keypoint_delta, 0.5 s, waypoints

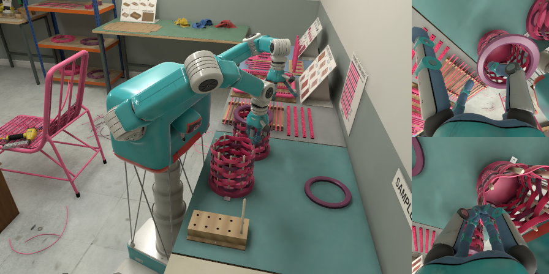R 200 669 1014, 0 100 0, -83 -1 56, 0, tips 0 -6 125, 8 0 124, 0 7 124, -7 0 125. L 310 600 1272, 0 100 -1, -21 -1 -98, 39, tips 0 26 123, 95 0 110, 0 -26 123, -95 0 109. Base. Camera 880, 1 54 84, 100 -2 0

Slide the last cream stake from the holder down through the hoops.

R479457410516501490486500510t500491499i508500499m500509499r490500499 L499499500500501495502501504t500501500i502500498m500500500r498500498
